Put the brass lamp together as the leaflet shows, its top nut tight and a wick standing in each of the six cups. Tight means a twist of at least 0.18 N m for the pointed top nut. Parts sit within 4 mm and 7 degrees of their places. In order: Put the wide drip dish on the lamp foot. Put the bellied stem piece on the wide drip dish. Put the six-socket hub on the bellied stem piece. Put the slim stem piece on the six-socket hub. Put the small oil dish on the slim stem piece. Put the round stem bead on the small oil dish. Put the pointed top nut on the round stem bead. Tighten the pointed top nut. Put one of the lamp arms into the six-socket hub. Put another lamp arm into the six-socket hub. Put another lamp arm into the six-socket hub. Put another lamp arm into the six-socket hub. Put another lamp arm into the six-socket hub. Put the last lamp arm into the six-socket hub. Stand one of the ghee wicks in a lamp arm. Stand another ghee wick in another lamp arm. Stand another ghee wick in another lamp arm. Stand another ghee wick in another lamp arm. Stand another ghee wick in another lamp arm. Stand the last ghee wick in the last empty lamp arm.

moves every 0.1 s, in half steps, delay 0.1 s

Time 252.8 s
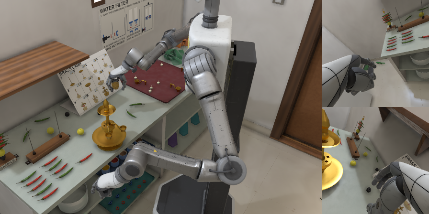C537 R441743617500600500400500493046t514520634i526582635m506582636r489544571e523694689 L452747434500600500600500496000t527415602i531381631m506457570r489459564e564706432

hold
R520498515500512500500t500498500i500501500m501502500
R541496532500524500500t499496500i500504500m501504500
R562496548500536500500
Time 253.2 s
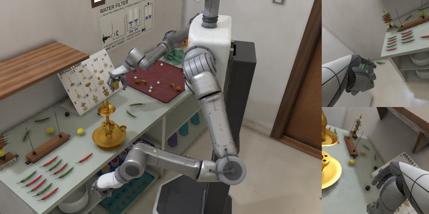C537 R444742621500600500400500502049t513518634i526583635m507584636r489544571e527696689 L452747434500600500600500496000t527415602i531381631m506457570r489459564e564706432

R579496561500546500500
R589500569500554500500
R593504574502556499500
R593510574502556499500
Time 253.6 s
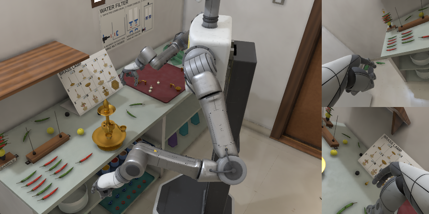C537 R460742633500600499406500535053t513516634i526586635m507586636r489544571e541699691 L452747434500600500600500496000t527415602i531381631m506457570r489459564e564706432

R593514574502558499500e585506503
R593518574502558499500e584502501
R592522574502558499500e585500498
R593526572501556497500e583498495
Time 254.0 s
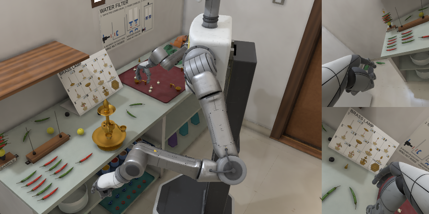C537 R480746650499600499429500571054t513516634i526586635m507586636r489544571e561700693 L452747434500600500600500496000t527415602i531381631m506457570r489459564e564706432

R593528572501556497500e582494491
R593532572502556499500e582492486
R590536571504556498500e577490486
R590540571504556498500e574490484
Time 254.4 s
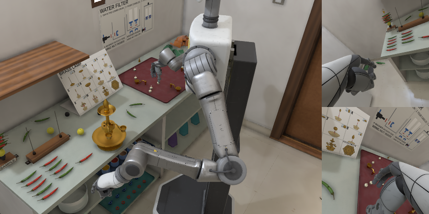C537 R500752666499600499465501594054t513516634i526586635m507586636r489544571e580698691 L452747434500600500600500496000t527415602i531381631m506457570r489459564e564706432

R589542569502554499500e570490481
R588546567502554499500e567492478
R586548568502554499500e559494475
R586550566502552499500e554496473
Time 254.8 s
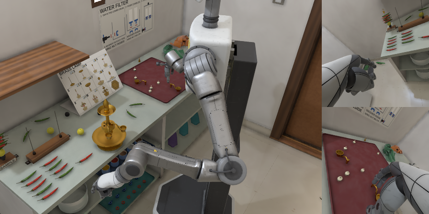C537 R519762681499600499505501600054t513516634i526586635m507586636r489544571e596695688 L452747434500600500600500496000t527415602i531381631m506457570r489459564e564706432

R583552565502550499500e546502470
R570558556502544499500e533508472
R555562543502534499500e519516474
R534554526502520499500e505518482
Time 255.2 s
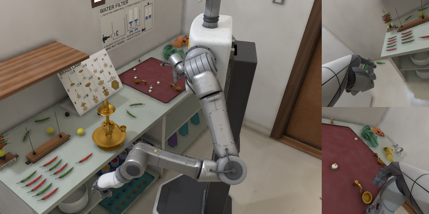C537 R535774694499600499539501592054t513516634i526586635m507586636r489544571e607695682 L452747434500600500600500496000t527415602i531381631m506457570r489459564e564706432

R513542509502508499500
R503522501
R500506500
hold
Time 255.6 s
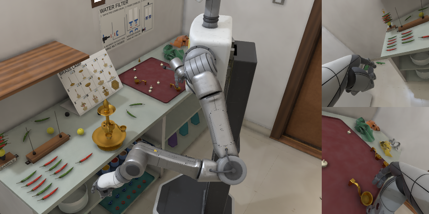C537 R538782696500600500545500589054t513516634i526586635m507586636r489544571e607698679 L452747434500600500600500496000t527415602i531381631m506457570r489459564e564706432

hold
hold
hold
R499500498
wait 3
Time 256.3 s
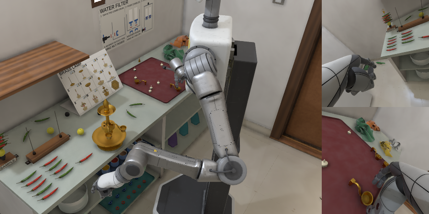C537 R538782696500600500545500589054t513516634i526586635m507586636r489544571e607698679 L452747434500600500600500496000t527415602i531381631m506457570r489459564e564706432

R500516500t501504500i500496500m500496500
R500534500498502501500t501508500i500493500m500492500
R500538500t502511501i500490500m500490500
R498532501t502511501i500490500
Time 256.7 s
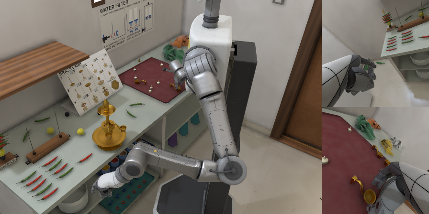C537 R538786696500600499546501589043t514521634i526581635m507580636r489544571e606700678 L452747434500600500600500496000t527415602i531381631m506457570r489459564e564706432

R500518500t500503500i500495500m500494500
Ri500499500m500498500
Rt501516495i499493498m499492497r500500499
Rt503532489i498486496m499486494r500500497
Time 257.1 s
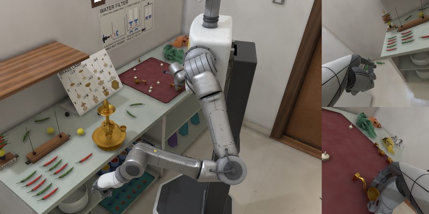C537 R537790696500600499546501589031t515527634i526574635m507574636r489544571e605703676 L452747434500600500600500496000t527415602i531381631m506457570r489459564e564706432

R500500500t505542482i497480493m499480491
Rt504540483i497480493r500500497
Rt504539483i498478493m499479491r500500497
Rt504538483i498479493r500500497
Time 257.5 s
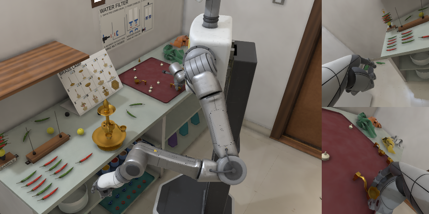C537 R537790696500600499546501589027t515530633i526573635m507574635r489544567e605703676 L452747434500600500600500496000t527415602i531381631m506457570r489459564e564706432

Rt503535486i498481494m499481493r500500497
Rt502529489i497485495m500485494r500501497
R502494499t501523493i498488497m501488496r500501497
R500474500t500519495i498490498m501490497r500501497e503486512
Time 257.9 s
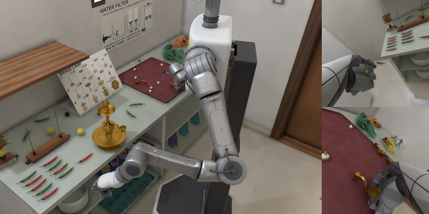C537 R537790696500600499546501589026t515530633i526572635m506572635r489544563e605703676 L452747434500600500600500496000t527415602i531381631m506457570r489459564e564706432

R496454495500496500500t500517495i498491498m500492497r500501498e506478517
R477440480502486499500t500516496i498492498e500478520
R456434461503472501500t499513497i498494498m500494498r500502499
R434444442501460502500t500516496i498492498m500493498
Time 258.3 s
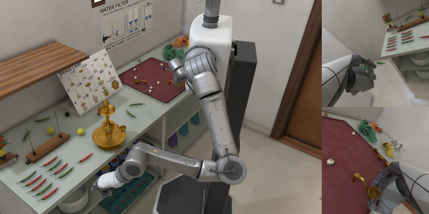C537 R534779693500600500538500592027t515529634i526572635m506572635r489545561e606699679 L452747434500600500600500496000t527415602i531381631m506457570r489459564e564706432

R421458429501450502500t500520494i498491497m500491497
R415464425502446504500t500522493i499489497e448510522
R412466424502446504500t500522493m500490496e442510522
R411468422499444503500t500524492i498488496m500489496e440514517
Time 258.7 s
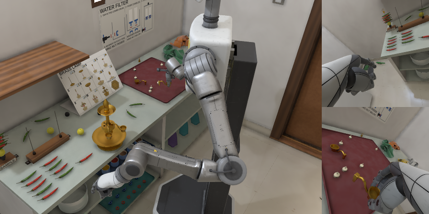C537 R516770678498600502502498600026t515530634i526572635m506572635r489547560e598700683 L452747434500600500600500496000t527415602i531381631m506457570r489459564e564706432

R414468423497444503500t500524492e438514513
R413470421498444505500t500524492e435514512
R411472422498444505500t500525492i498487497m500488496e431512512
R411472422498444505500t500526491i498486496e425510510
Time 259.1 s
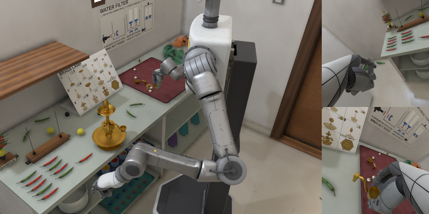C537 R497763660495600501460497592026t515530634i525572635m506572635r489547560e583704686 L452747434500600500600500496000t527415602i531381631m506457570r489459564e564706432

R411474422498444505500t500526491e423506509
R411474422497444503500t500525492i498487496e422504507
R411476422497444503500t499523492i498488496m500489496e419500506
R411478422495442504500t499522493i498488497m500490496e417494507
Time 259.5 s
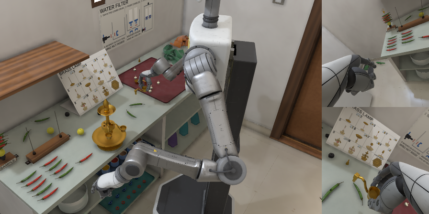C537 R477758643494600499426496567026t515530634i526572635m506572635r489547560e566706687 L452747434500600500600500496000t527415602i531381631m506457570r489459564e564706432

R409480423495442504500t499521494i499489497e415490506
R409480423495442504500t498520494m500491497e411486503
R410482420495442504500t498520494e410482500
R410484420494442505500t498519494i498490497e406478497
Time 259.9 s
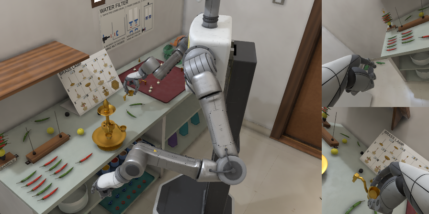C537 R457754626493600494405495530026t515530634i526572635m506572635r489547560e546704688 L452747434500600500600500496000t527415602i531381631m506457570r489459564e564706432

R409484423493444503500t498519494e402472492
R409486423495444503500t498519494e399468487
R410488420495444503500t498521494i498489497e398464479
R426494422495452503500t498523492i498488496m500489496e408472472
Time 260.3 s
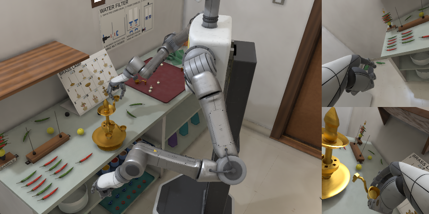C537 R437752608496599490401495487026t515530634i526572635m506572635r489547560e524699686 L452747434500600500600500496000t527415602i531381631m506457570r489459564e564706432

R449498422495466503500t498524492e426486464
R476506425495482503500t498524492e452508458
R498510437496494502500t498525492i498487497
R505518458t498526491i498487496m500488495
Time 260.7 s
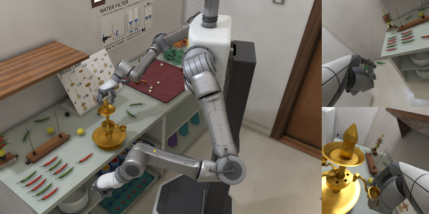C537 R428754589498599487406494466026t515530634i526572635m507572635r489547560e507697676 L452747434500600500600500496000t527415602i531381631m506457570r489459564e564706432

R503522479t498526491m500488496
R504514494t498524492m500489496
Rt498524492i498488496
R503498501t498523493i498488497
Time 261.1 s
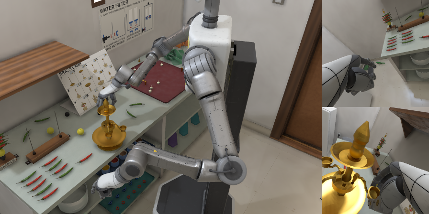C537 R429757586498599486406493466026t515530634i526572635m507572635r489547560e507700673 L452747434500600500600500496000t527415602i531381631m506457570r489459564e564706432

Rt497523493i498489497m500490497
Rt497522493
Rt497521493
Rt497521494i498489497m500491497
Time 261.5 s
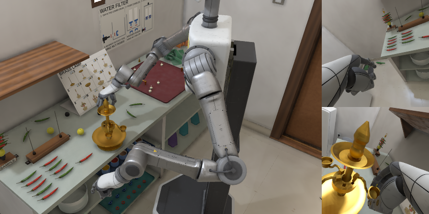C537 R429757586498599486406493466026t515530634i526572635m507572635r489547560e507701673 L452747434500600500600500496000t527415602i531381631m506457570r489459564e564706432

R502496504t497520494
Rt497520494
R503496503t497520494
Rt497520494i498490497
Rt497520494
R502500499504500500500t496520494
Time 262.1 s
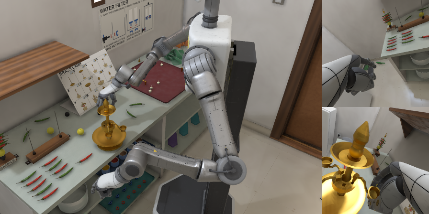C537 R429757586498599486406493466027t515529634i526572635m507572635r489547560e507700673 L452747434500600500600500496000t527415602i531381631m506457570r489459564e564706432

R502502495510500498500t496521494i498489497
R502504495510500498500t496521494
R504502498506500499500t496521493
R503500501t496521493
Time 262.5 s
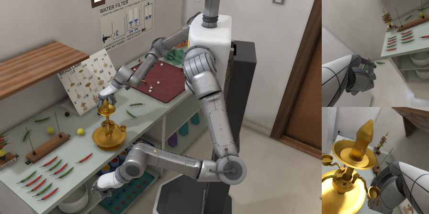C537 R429758586499600492406496466027t515529634i526572635m507572635r489547560e505700671 L452747434500600500600500496000t527415602i531381631m506457570r489459564e564706432

R503502503t496521494
R503504503t496522493m500490497
R503508501t496522493i498488497
R503508501t496522493
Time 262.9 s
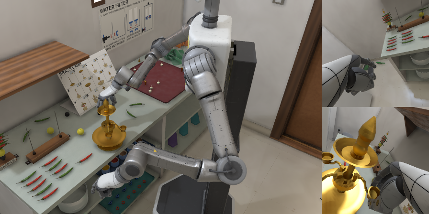C537 R429759586499600492406496466026t515530634i526572635m507572635r489547560e505701671 L452747434500600500600500496000t527415602i531381631m506457570r489459564e564706432

R503504501t496521493i498489497
Rt496520494
Rt496519494i498490497m499491497
Rt496519494
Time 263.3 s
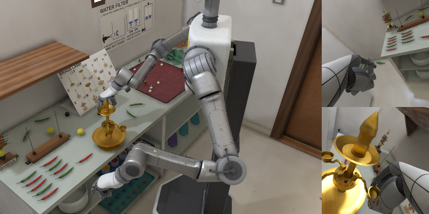C537 R429760586499600492406496466027t515530634i526572635m508572635r489547560e505701670 L452747434500600500600500496000t527415602i531381631m506457570r489459564e564706432

R503500501t495518494m500492497
R501508502t495519494m500491497
R501512502498498501500t496521493i498489496m500490496
R503512503t496525492i498487496m500489496
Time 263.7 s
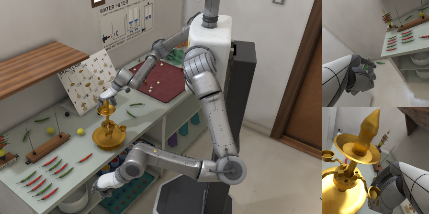C537 R429762586499600492406496466027t515529634i526572635m507572635r489547560e506702670 L452747434500600500600500496000t527415602i531381631m506457570r489459564e564706432

R503508503498500501500t496526491
R503502501t497529490i498486496m500487495
Rt497529490
R503498501t497528490m499487495
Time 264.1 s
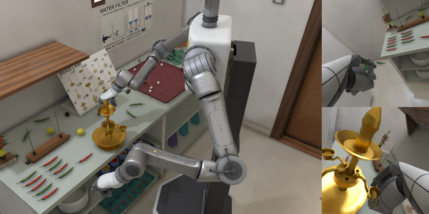C537 R429764586498600491406496465026t515530633i526572635m508572635r489547560e507703669 L452747434500600500600500496000t527415602i531381631m506457570r489459564e564706432

Rt496527491m499488496
Rt498514496i499493498m500494498
Rt500499500i500499500m501500500
Ri500501500
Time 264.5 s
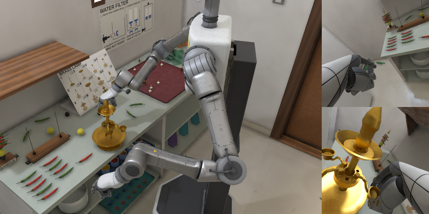C537 R429764586498600491406495465027t515529634i526572635m507573635r489547560e507703669 L452747434500600500600500496000t527415602i531381631m506457570r489459564e564706432

Rm500501500
Rt500501500i500501500
Rt500500499i500501500m500501500
Rt499496500i500505500m500505500r500500501
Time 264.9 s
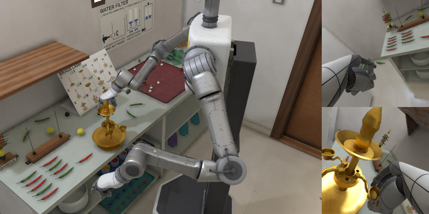C537 R429764586498600491406496465031t515527634i526574635m508575635r489547560e507703669 L452747434500600500600500496000t527415602i531381631m506457570r489459564e564706432

Rt499492500i500509500m500508499r500498505
Rt499492500i500507500m499508499r500499505
Rt499496500i500503500m499503500r500499506
R501500502r500499505
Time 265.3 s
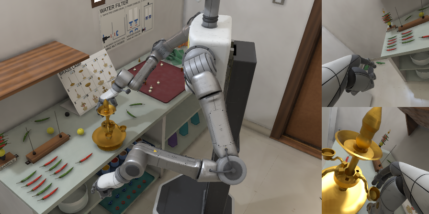C537 R429763586498600491406495465047t514520634i526582635m507583635r489546565e507703669 L452747434500600500600500496000t527415602i531381631m506457570r489459564e564706432

Rr500498505
R503498501
Rr500499502
hold
hold
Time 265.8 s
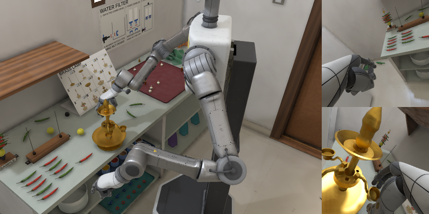C537 R429764586498600491406495465046t513519634i526582635m507582635r489543571e507703669 L452747434500600500600500496000t527415602i531381631m506457570r489459564e564706432

R501480506t499497500i500504500m500504500
R500460515
R497448537499500498500m500503500
R499444560499498498500e499442555
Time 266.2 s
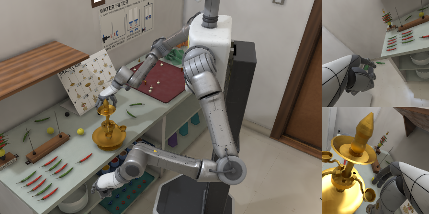C537 R428757590499600491406496465053t513517634i526585635m507586635r489543571e506699674 L452747434500600500600500496000t527415602i531381631m506457570r489459564e564706432

R508444584500496500500e514430573
R521446598502492499500
R529452606502488499500
R532458608502486499500
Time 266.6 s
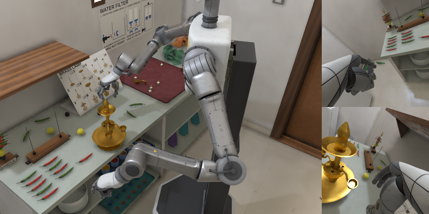C537 R431746607499600492408496461053t513516634i526586635m507586635r489543571e510687686 L452747434500600500600500496000t527415602i531381631m506457570r489459564e564706432

R535468609502486499500
R535474614502486499500
R536484616502486499500
R536492616502486499500e546408538
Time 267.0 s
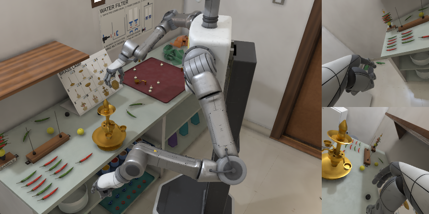C537 R438740631499600494413496452053t513516634i526586635m507586635r489543571e522669701 L452747434500600500600500496000t527415602i531381631m506457570r489459564e564706432

R534502617504486498500e535410528
R533508615504488498500e526416519
R535516614502488499500e514422511
R534524612502486499500e503428505
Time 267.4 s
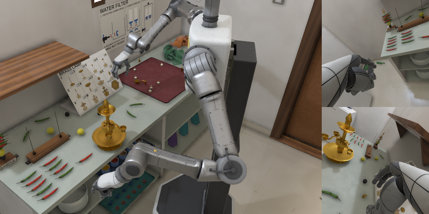C537 R445741657500600496418497443053t513516634i526586635m507586635r489543571e532650708 L452747434500600500600500496000t527415602i531381631m506457570r489459564e564706432

R532530607504488498500e508468503
R529532597504488498500e520506504
R532540593502488499500
R532546598502488499500
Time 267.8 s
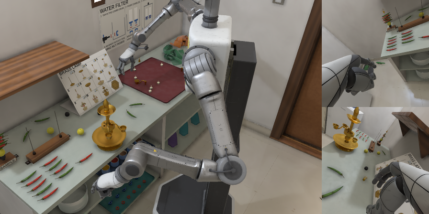C537 R451748680500600497424498435053t513516634i526586635m507586635r489543571e535642710 L452747434500600500600500496000t527415602i531381631m506457570r489459564e564706432

R533554599504486498500
R531558596504486498500
R530564594502488499500e491564489
R528568590503490501500
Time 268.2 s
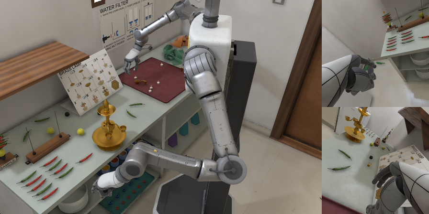C537 R458761702500600498430499428053t513516634i526586635m507586635r489543571e540655709 L452747434500600500600500496000t527415602i531381631m506457570r489459564e564706432

R523570578504490500500
R520572563504492500500
R514562540
R508550518502498499500
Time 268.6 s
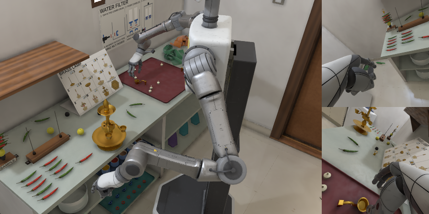C537 R462778718499600499435499424053t513516634i526586635m507586635r489543571e533674703 L452747434500600500600500496000t527415602i531381631m506457570r489459564e564706432

R503528503
R501508497
R502498499
hold
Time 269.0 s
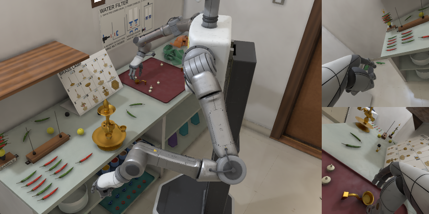C537 R463782719500600499436499423053t513516634i526586635m507586635r489543571e531678701 L452747434500600500600500496000t527415602i531381631m506457570r489459564e564706432

hold
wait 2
R499498498
hold
hold
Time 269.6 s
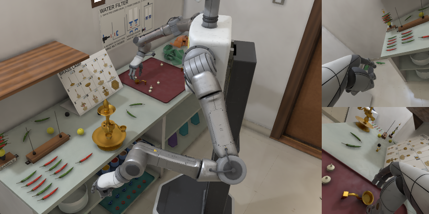C537 R462782719500600500436500423053t513516634i526586635m507586635r489543571e531678701 L452747434500600500600500496000t527415602i531381631m506457570r489459564e564706432

R502514499t500501500
R504530498t501505500i500496500m500496500
R503536497t501508500i500493500m500493500
R501530497t502510500i500490500m500490500
